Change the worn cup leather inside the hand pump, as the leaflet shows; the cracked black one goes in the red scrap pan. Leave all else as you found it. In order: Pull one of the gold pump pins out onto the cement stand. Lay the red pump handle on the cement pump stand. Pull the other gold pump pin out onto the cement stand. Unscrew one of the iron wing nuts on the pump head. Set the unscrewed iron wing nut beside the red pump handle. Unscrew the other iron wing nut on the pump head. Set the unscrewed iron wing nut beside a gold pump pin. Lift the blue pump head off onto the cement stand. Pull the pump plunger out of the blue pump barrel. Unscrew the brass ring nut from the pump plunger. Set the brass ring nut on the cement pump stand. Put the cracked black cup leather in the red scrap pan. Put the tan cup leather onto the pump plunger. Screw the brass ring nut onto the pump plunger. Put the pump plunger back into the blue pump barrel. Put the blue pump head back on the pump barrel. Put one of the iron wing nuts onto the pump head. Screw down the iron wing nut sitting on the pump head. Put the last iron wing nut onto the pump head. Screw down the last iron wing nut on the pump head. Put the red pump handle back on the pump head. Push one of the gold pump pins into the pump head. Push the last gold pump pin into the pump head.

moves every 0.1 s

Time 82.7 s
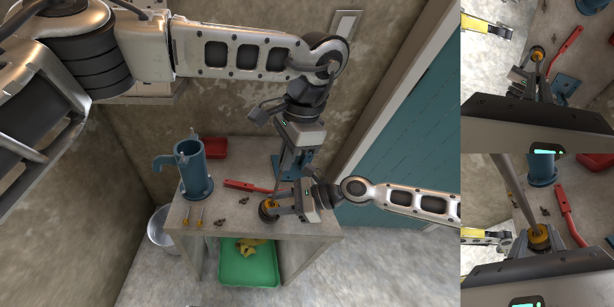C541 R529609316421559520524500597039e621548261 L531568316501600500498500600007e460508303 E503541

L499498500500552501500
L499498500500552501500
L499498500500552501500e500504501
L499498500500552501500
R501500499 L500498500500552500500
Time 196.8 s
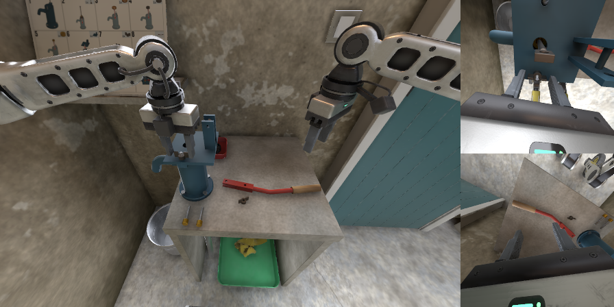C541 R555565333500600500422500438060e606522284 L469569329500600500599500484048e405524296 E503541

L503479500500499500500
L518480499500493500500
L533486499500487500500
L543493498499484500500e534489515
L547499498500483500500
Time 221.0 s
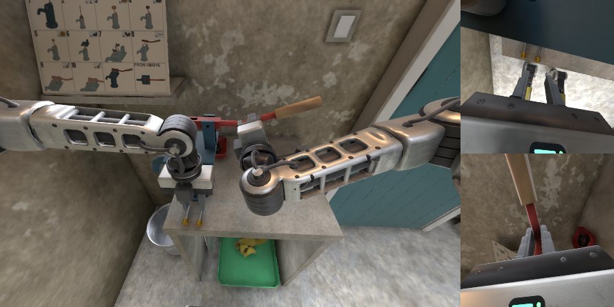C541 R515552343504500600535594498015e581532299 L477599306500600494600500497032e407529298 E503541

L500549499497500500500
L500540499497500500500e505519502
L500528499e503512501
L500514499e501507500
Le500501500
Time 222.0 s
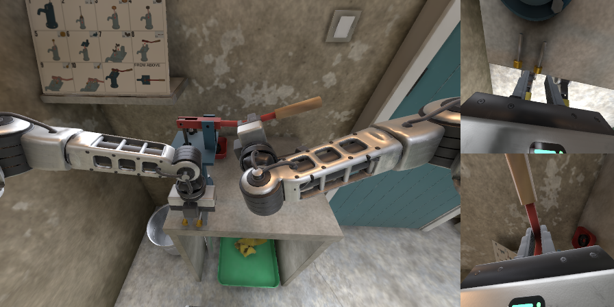C541 R515552343504500600535594498015e581532299 L477615306500599490600500497032e410539299 E503541

L500506500
L500512500
L499514500
L499513499
L500508499
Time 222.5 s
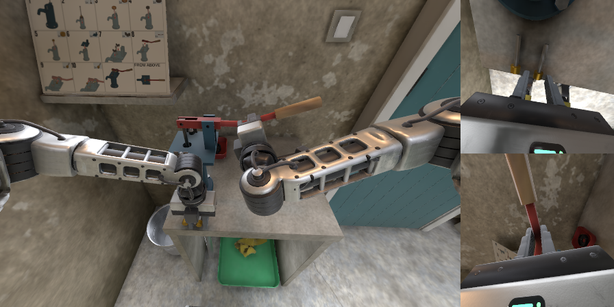C541 R515552343504500600535594498015e581532299 L477621306499599490600500497032e410542299 E503541

hold
hold
L500500500501500500468
hold
L500500500500500500500
hold
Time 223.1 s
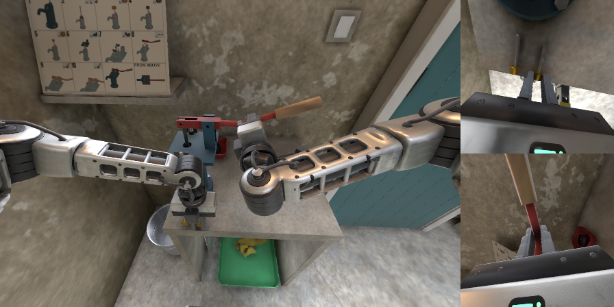C541 R515552343504500600535594498015e581532299 L477622306500600490600500497016e411542299 E503541

hold
hold
L500488500
L500475500
L500462500
L500453500
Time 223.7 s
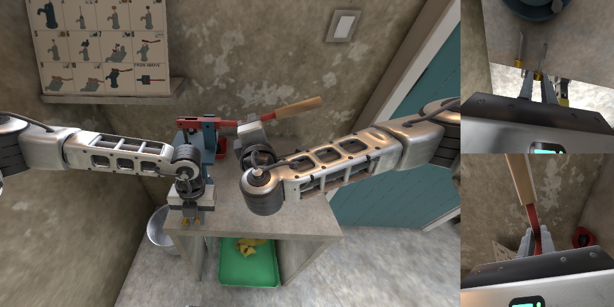C541 R515552343504500600535594498015e581532299 L477614306500600490600500497016e409537299 E503541

L499449500
L500449499e497473498
L500449500e497472497
L500449500e497473496
L501449500500500499500
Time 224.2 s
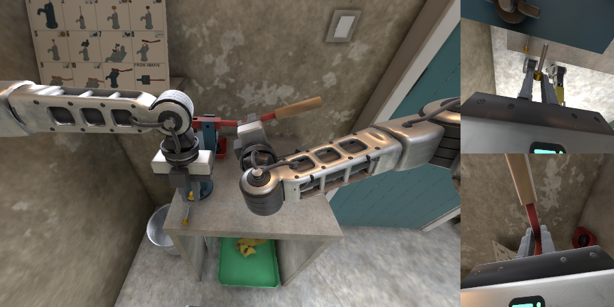C541 R515552343504500600534594498015e581532299 L477583306500600491600500497016e406522297 E503541

L502450502500500498500
L506456508501499493500
L512462513503499488500
L515472516504499485500
L515481518504499484500
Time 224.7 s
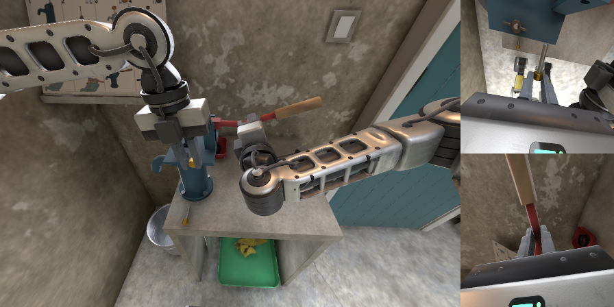C541 R515552343504500600535594498015e581532299 L482560311516599495599484498016e404516294 E503541

L514486521504499484500
L512488522504499487500
L507494516502499493500
L503498510e501500501
L500500505500500499500e501498500
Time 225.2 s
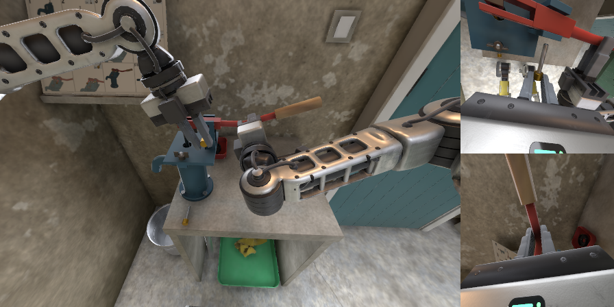C541 R515552343504500600535594498015e581532299 L487555320534594499594466498016e402518294 E503541

hold
L500500500
hold
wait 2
L500500501
L500500504501501501500
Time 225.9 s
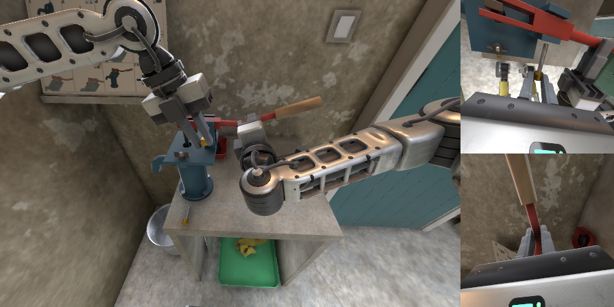C541 R515552343504500600535594498015e581532299 L487555321535594499594465498016e402518293 E503541

L500500509
L500500513
L501500510
hold
hold
R500500500 L500499500
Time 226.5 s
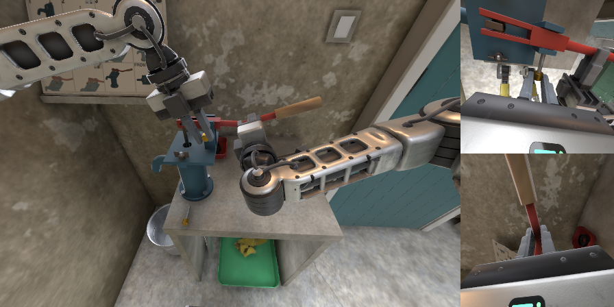C541 R515552343504500600535594499015e581532299 L487555325534594500594466497016e404518295 E503541

hold
R500500500500501499500
hold
hold
L501500509
L501500518
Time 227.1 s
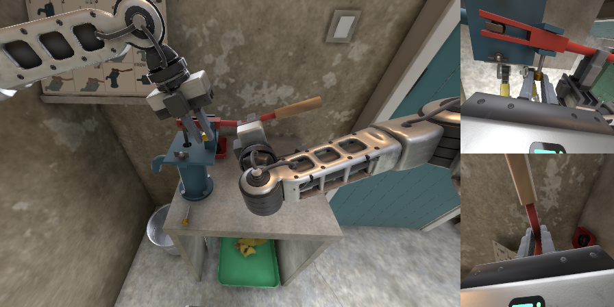C541 R515552343504500600535594498015e581532299 L487555325534594500594466497016e405518295 E503541

L501500522
L501500520
L501500512
hold
hold
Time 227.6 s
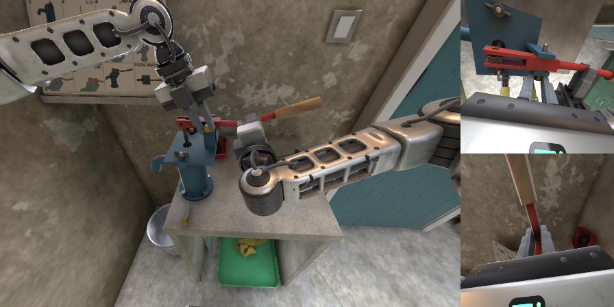C541 R515552343504500600535594498015e581532299 L487555334534594500594466497016e408519298 E503541

hold
hold
L501500501500500499516
hold
hold
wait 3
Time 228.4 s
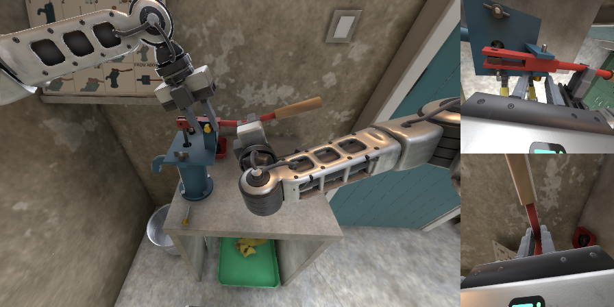C541 R515552343504500600535594498015e581532299 L487555335535594500594465497032e408519297 E503541

L499499491
L497498481500500501500
L490501473500500505500
L481506467500500510500e486492489
L472510465500500514500e484491487
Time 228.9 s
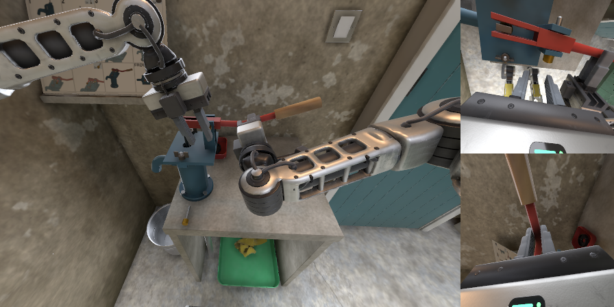C541 R515552343504500600535594498015e581532299 L483556323527596500596473497032e403517294 E503541

L467514466500500516500e485492487
L466521468500500516500e487498489
L470527472500500515500
L480537483499500510500
L491545494499500505500
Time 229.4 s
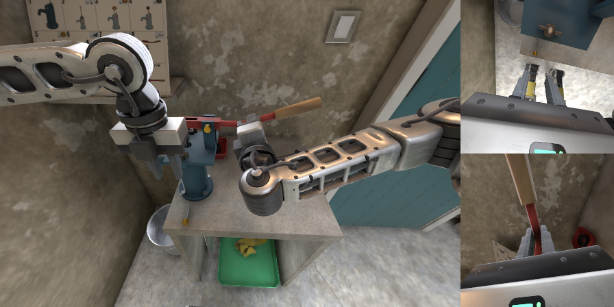C541 R515552343504500600535594498015e581532299 L467570308501600500600499497032e396518289 E503541

L497549499498500502500
L500550500498500500500
L500550500497500500500e504520505
L500549499496500500500
L500548499496500500500
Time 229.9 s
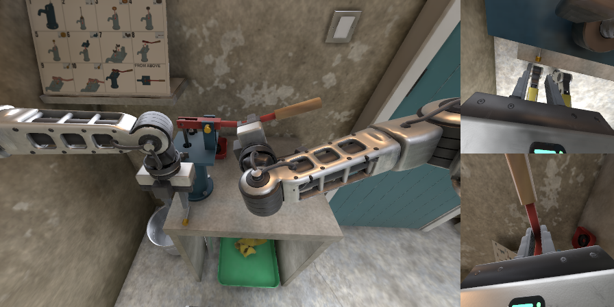C541 R515553343504500600535594498015e581532299 L466595307499600496600501497032e398531292 E503541

L500546499497500500500
L500537499498500500500
L500526500498500500500
L500514500
hold
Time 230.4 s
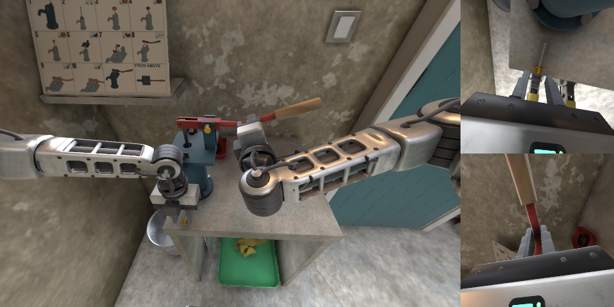C541 R515553343504500600535594498015e581532299 L466616307499600490600501497032e400540293 E503541

hold
hold
hold
L500506500
L500512500500501499500
L500515500
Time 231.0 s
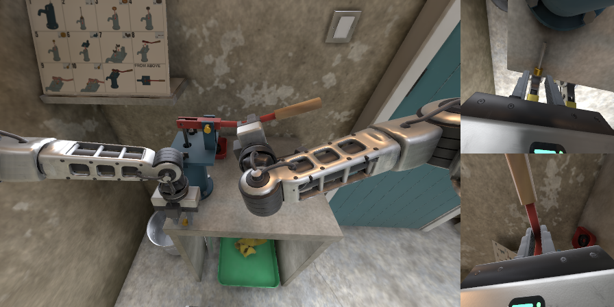C541 R515553343504500600535594498015e581532299 L466618307500600490600500496032e401541293 E503541

L500514500
L501508499
hold
hold
L500500500500500500468
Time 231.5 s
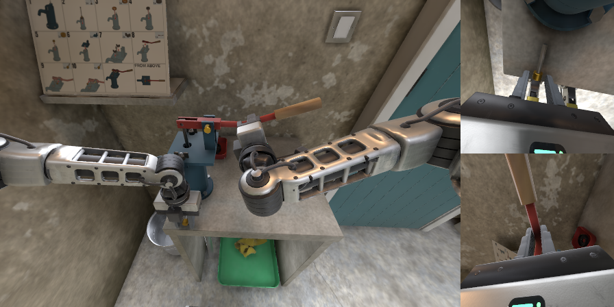C541 R515553343504500600535594498015e581532299 L466622307500600490600500496032e401543293 E503541

hold
hold
hold
hold
hold
L500488500
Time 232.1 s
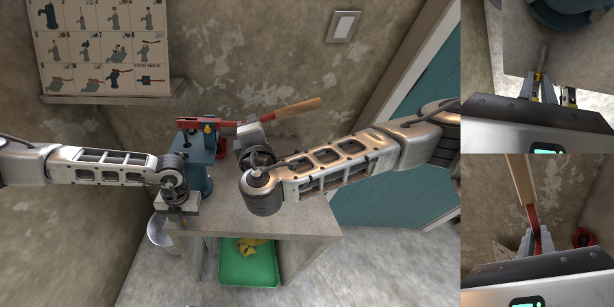C541 R515553343504500600535594498015e581532299 L466622307500600490600500496016e401543293 E503541

L500474500
L499462500e495479499
L500454500
L500449501
L500449500
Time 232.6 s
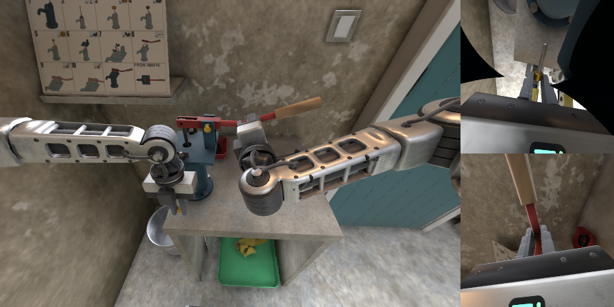C541 R515552343504500600535594498015e581532299 L466603307500600491600500496016e398532292 E503541

L500449500
L500449500
L500449501e502476498
L500450504e503475498
L502453512502500500500e506477500
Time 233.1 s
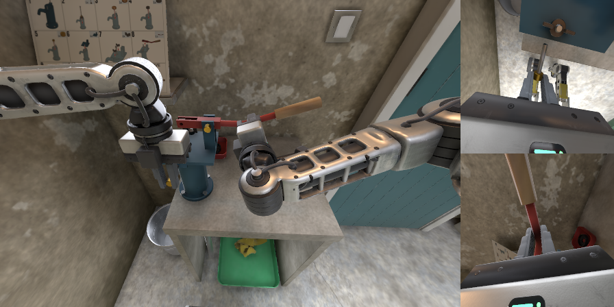C541 R515552343504500600535594498015e581532299 L466574307500600491600500496016e398519290 E503541

L504457521505500500500
L506466530506500500500
L506477533507499499500
L503488525
L501496514
